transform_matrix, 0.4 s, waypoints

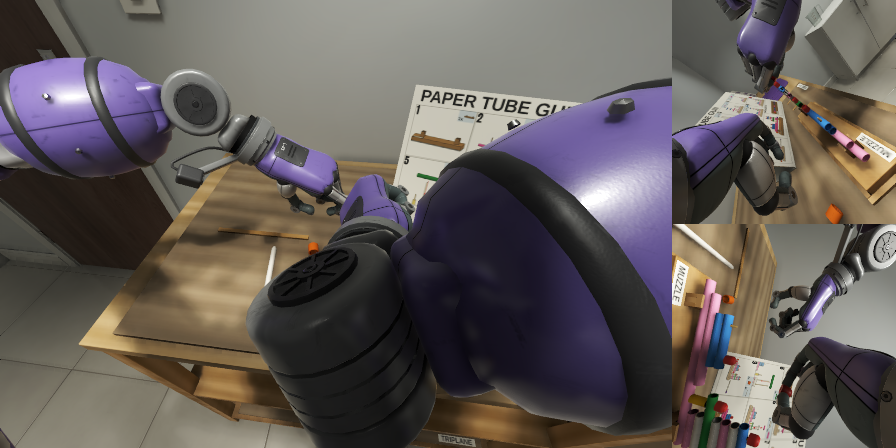R 411 61 203, 74 -45 -50, 54 84 4, 2, tips 18 33 107, 19 56 107, 6 45 65, -10 42 57. L 439 204 136, 26 -10 -96, -24 96 -16, 10, tips 17 -29 106, 17 -65 108, 6 -44 74, -10 -40 66. Base. Head 28 46. Camera 174 38 434, 61 33 -72, 47 -88 0
right matrix: -0.404 0.541 0.737 0.411 0.300 0.840 -0.452 0.061 -0.864 0.038 -0.502 0.203; gripper: 0.002; thumb: 0.018 0.033 0.107; index: 0.019 0.056 0.107; middle: 0.006 0.045 0.065; ring: -0.010 0.042 0.057
left matrix: -0.937 -0.237 0.258 0.439 -0.269 0.958 -0.097 0.204 -0.224 -0.160 -0.961 0.136; gripper: 0.010; thumb: 0.017 -0.029 0.106; index: 0.017 -0.065 0.108; middle: 0.006 -0.044 0.074; ring: -0.010 -0.040 0.066
base: 0.000 0.000 0.000
head: 0.490 0.803

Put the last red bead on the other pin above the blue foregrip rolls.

right matrix: -0.282 0.284 0.917 0.399 0.121 0.958 -0.259 0.096 -0.952 0.038 -0.304 0.172; gripper: 0.000; thumb: 0.019 0.038 0.104; index: 0.020 0.053 0.105
left matrix: -0.890 -0.425 0.163 0.441 -0.445 0.888 -0.114 0.225 -0.096 -0.174 -0.980 0.107; index: 0.017 -0.064 0.108
head: 0.487 0.803
